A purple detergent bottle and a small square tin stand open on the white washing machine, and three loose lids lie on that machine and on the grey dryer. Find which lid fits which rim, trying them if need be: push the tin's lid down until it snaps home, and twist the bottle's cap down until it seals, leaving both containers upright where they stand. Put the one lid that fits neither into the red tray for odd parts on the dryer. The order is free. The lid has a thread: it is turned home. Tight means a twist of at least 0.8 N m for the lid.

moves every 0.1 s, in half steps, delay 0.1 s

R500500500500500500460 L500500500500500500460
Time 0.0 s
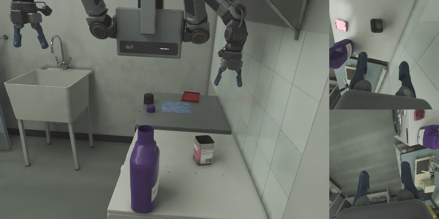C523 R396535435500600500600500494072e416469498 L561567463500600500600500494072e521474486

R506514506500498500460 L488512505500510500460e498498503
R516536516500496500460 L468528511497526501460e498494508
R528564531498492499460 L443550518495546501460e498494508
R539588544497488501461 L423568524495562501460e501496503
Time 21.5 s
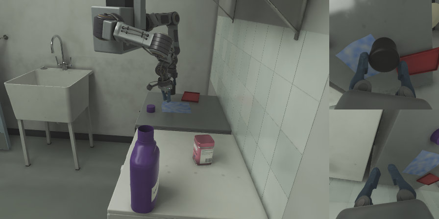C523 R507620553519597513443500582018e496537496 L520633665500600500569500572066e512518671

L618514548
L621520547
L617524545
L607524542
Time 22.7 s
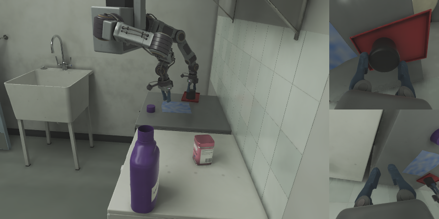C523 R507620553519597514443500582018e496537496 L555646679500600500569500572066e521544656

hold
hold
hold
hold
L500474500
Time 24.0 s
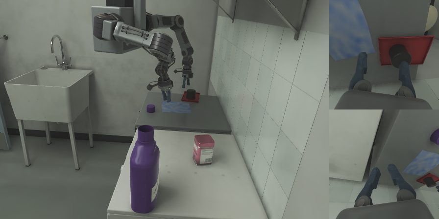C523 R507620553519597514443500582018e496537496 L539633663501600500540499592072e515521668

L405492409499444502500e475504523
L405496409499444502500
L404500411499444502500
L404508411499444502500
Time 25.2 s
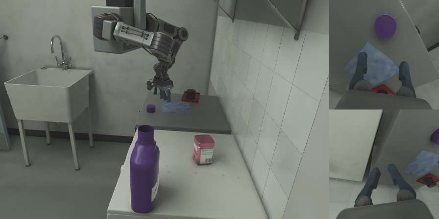C523 R507620553519597513443500582018e496537497 L489640616500600501442499582072e525548645

L444516446498466499500
L469508470498480499500
hold
L498500496
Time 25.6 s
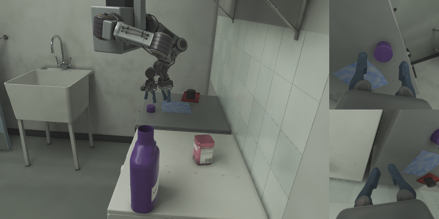C523 R507620553519597513443500582018e496537497 L479643607500600500428500569072e523557637

L500500500
hold
L501504503
L507518509
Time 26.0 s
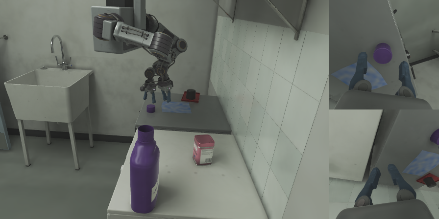C523 R507620553519597513443500582018e496537496 L479643607500600500428500569072e523557637

L512534512
L514544513
L512544512
L507542509
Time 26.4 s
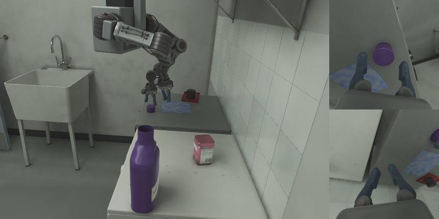C523 R507620553519597513443500582018e496537496 L481649609500600500428500569072e523558638

L502538504
L500536500
L500532500
L500520500
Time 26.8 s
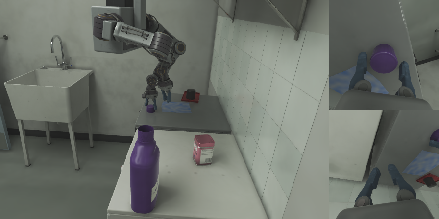C523 R507620553519597513443500582018e496537496 L481656609500600500428500569072e521560636

hold
L500502500
hold
L500500500500500500460
L500500500500500500460
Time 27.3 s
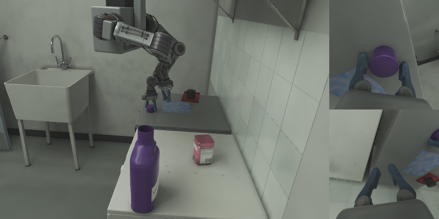C523 R507620553519597513443500582018e496537496 L481658609500600500428500569072e521562636

L500500500500500500460
L500500500500500500460
L500500500500500500490
L500500500500500500490
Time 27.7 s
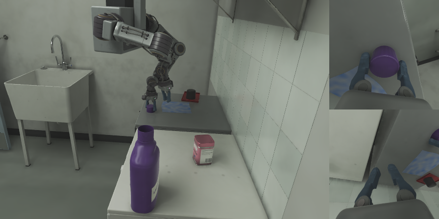C523 R507620553519597513443500582018e496537496 L481658609500600500428500569061e521562636

L500500500500500500490
hold
L500492500
L500476500
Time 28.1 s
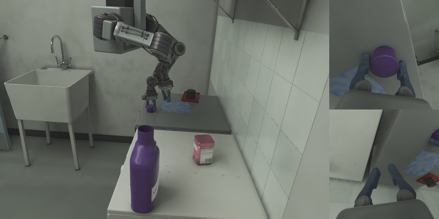C523 R507620553519597513443500582018e496537496 L481658609500600500428500569061e521562636

L500458500
L500442500
L500440500
L501450498
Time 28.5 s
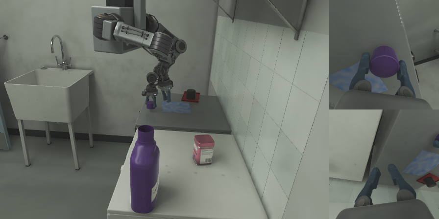C523 R507620553519597514443500582018e496537496 L481650609500600500428500569061e523558637

L500466500
hold
hold
hold
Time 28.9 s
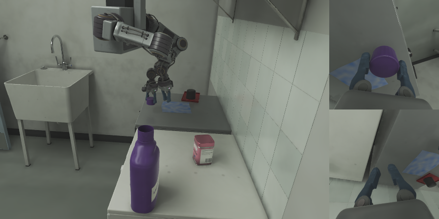C523 R507620553519597513443500582018e496537496 L481644609500600500428500569061e524555639

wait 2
B500499499
B502496494
B504490484
L502500497 B507483472
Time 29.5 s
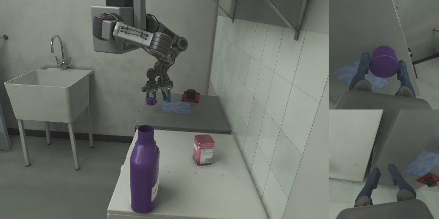C523 R507620551519597513444500583018e495537495 L482644608500600500429500570061e525555638

B510476461
B512470451
B513464442
B515459435
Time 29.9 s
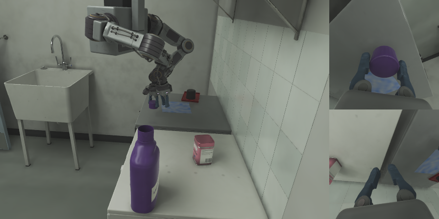C523 R504620531521597511455500590018e487537480 L487644591500600500438500578061e532555618

B516456429
B517454424
B517452422
B517451422
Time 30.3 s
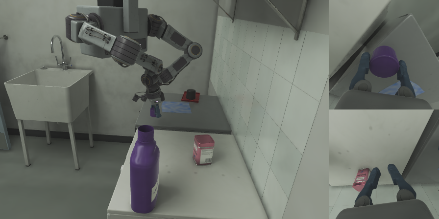C523 R492620494523597505479500598018e460537446 L490644555500600500459500591061e540555567

B516452423
B516454426
B515457430
B514461437
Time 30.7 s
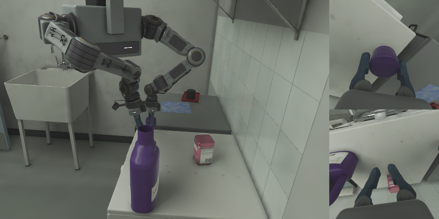C523 R475620467523597501499500600018e438537428 L485644528500600500478500598061e538555534

B513466445
B511472454
B508479464
B506485475
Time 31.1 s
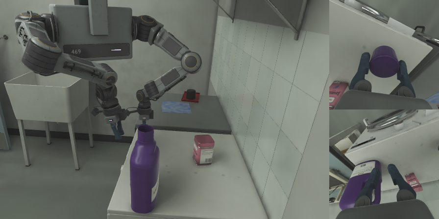C523 R458620448523597497515500599018e414537415 L478644506500600500494500600061e530555502

B503492487
hold
hold
hold
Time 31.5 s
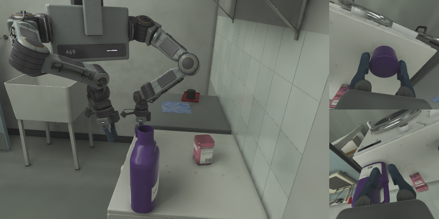C523 R454620445523597496518500598018e406537412 L476644503500600500497500600061e527555493

hold
hold
hold
R503498479499498490482 L502480480500490500500
R507496456497496477500 L504458461500480500500
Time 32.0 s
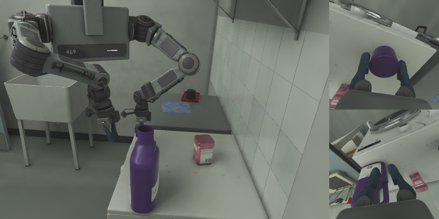C523 R454620445523597496518500598018e406537412 L476644502500600500497500600061e527555493

R512494424493496461500 L508434435500470500500
R515490407493494449500 L510420420500462500500
R519488393492494442500 L513410410501458498500
R517484387491494439500e372520485 L514406409501456498500
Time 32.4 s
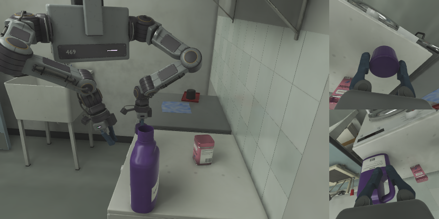C523 R456619434541591494515499599003e393536407 L477634493499600499481500598061e528549489

R517484387491494439500e390528498 L514406409501456498500
R514484392490494441500e417532507 L514406409501456498500
R511486409492494451500e446530510 L512406408501456498500e491402464
R507488432493496464500 L512404408501456498500e487400474
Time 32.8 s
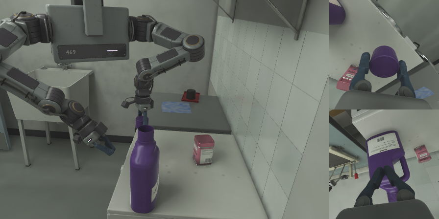C523 R460616412573568493510499599000e372541406 L479615475499600500452500588061e528530480

R504492461497498477500 L512404408501454498500e486396480
L512404408500454500500e479402488
L511406407500454500500e479412492
L510406408500456500500e474416494
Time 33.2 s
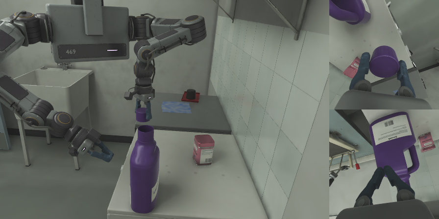C523 R461615406581558493509500600000e370543406 L481600460500600500432500574061e526516478

L511404407500456500500e469422493
L512406408500456500500e462424494
L513410406500454500500e455434490
L512420400500452500500
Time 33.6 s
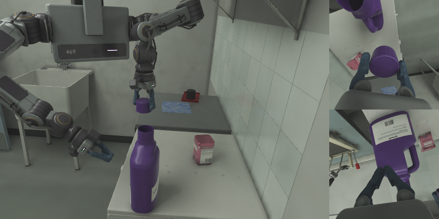C523 R461615406582557493509500600000e370543406 L484581441500600500413500549061e518499476

L513448391500448500500e440472465
L513480387498446499500e432492451
L514508401498452499500
L511522425497464498500
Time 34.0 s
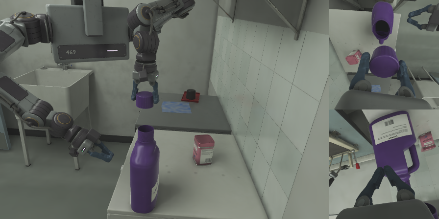C523 R461615405582557493509500600000e370543406 L486572422499600501402499519061e507496468

L506520457497480498500
hold
hold
L502504501
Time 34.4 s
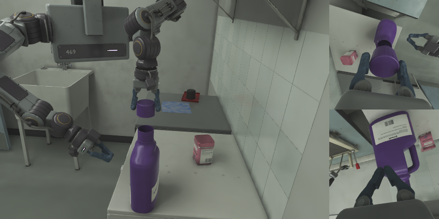C523 R461615405582557493509500600000e370543406 L487575415500600500400500506061e504499465

hold
hold
hold
hold
hold
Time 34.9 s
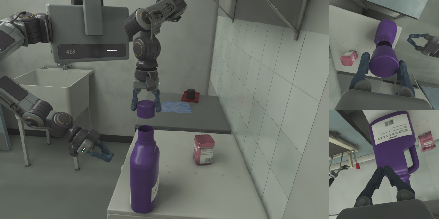C523 R461615405582557493509500600000e370543406 L487575415500600500400500506061e504499465

hold
R517512498 L500522500
R533524499 L501544498
R545532498 L501558498
R545532498 L501554498499500502500
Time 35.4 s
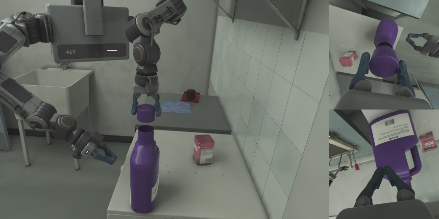C523 R464618405582557493509500600000e373545407 L487580415500600500400500506061e504501464

R541530496 L500544500
R537526496 L500532500
R524516498 L500526500
L500524500
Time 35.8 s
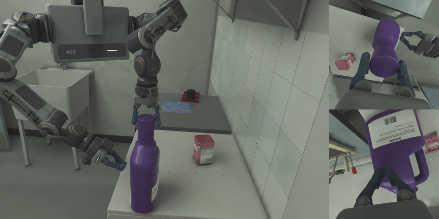C523 R472623405582557493509500600000e381549409 L487587414500600499400500506061e505506463

L499524502
hold
hold
L501506503
